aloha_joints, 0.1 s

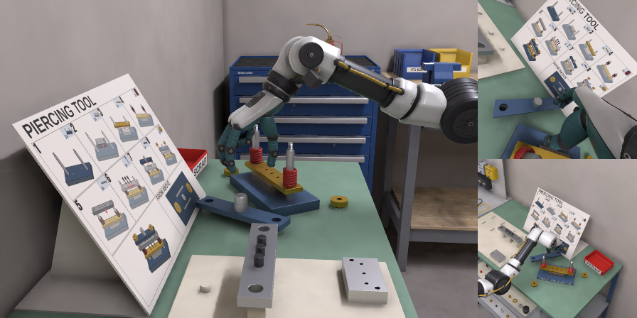R joints 66 36 51 28 -79 -15, 625 -564 962, 0 0 -100, 99 -14 0, 65, tips 15 7 125, 23 86 125, 6 87 125, -10 40 66, -22 39 60. Torso joints 284. Base. Camera 1011 234 1263, -39 -87 -31, -91 42 -2
[1.148, 0.626, 0.882, 0.483, -1.383, -0.261, 0.67, 0.015, 0.007, 0.125, 0.023, 0.086, 0.125, 0.006, 0.087, 0.125, -0.010, 0.040, 0.066, -0.022, 0.039, 0.060, 0.284, 0.000, 0.000, 0.000]

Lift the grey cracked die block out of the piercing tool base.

[1.128, 0.726, 0.840, 0.627, -1.382, -0.411, 0.68, 0.015, 0.006, 0.124, 0.023, 0.086, 0.125, 0.006, 0.087, 0.125, -0.010, 0.040, 0.066, -0.021, 0.039, 0.060, 0.284, 0.000, 0.000, 0.000]
